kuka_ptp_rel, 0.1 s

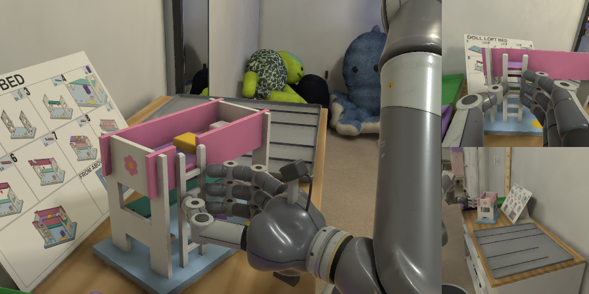R joints -58 68 20 70 -152 140 173, 525 490 133, 86 -51 0, -51 -86 0, 25, tips 0 -25 176, 30 24 178, 0 24 179, -30 24 178. Torso joints 616. Base. Camera 415 998 429, 16 -91 -39, -98 -18 1

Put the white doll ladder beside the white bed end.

PTP_REL {A1 -0.04, A2 -0.18, A3 -0.03, A4 0.06, A5 0.05, A6 0.02, A7 -0.10}
GRIP(10.5)
SET_thumb({thumb_x 0.0, thumb_y -17.0, thumb_z 6.4})
SET_index({index_x 0.0, index_y 10.1, index_z 1.9})
SET_middle({middle_x 0.0, middle_y 11.1, middle_z 2.8})
SET_ring({ring_x 0.0, ring_y 9.6, ring_z 2.6})
